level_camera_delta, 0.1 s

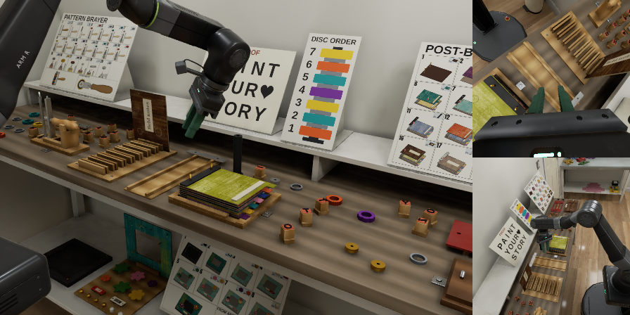R -111 331 1022, -44 89 13, -30 -28 91, 27. Base. Camera 462, 1 37 93, 100 -2 0

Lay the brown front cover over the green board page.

R488487533501525521500 B500500500
